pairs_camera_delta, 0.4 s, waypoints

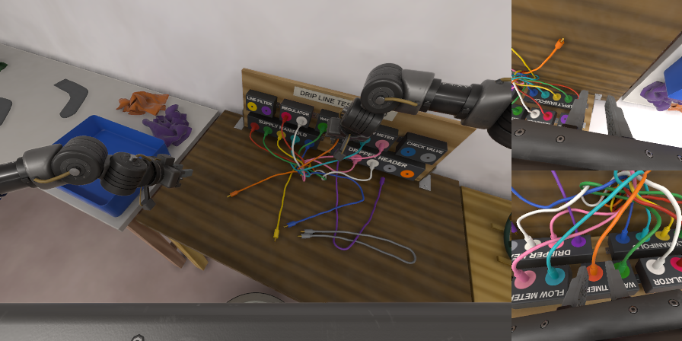R 273 -108 721, 12 8 99, -98 -17 13, 28. L -222 -1 678, 32 -4 95, -88 -39 28, 28. Base. Head 0 54. Camera 724, 0 -58 -81

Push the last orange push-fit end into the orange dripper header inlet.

R: position x=-54 y=+28 z=-14 rotation rx=+0.1 ry=-13.3 rz=-18.8 | L: position x=+0 y=+0 z=+1 | base forward=+0 left=+0 turn_left=+0.0
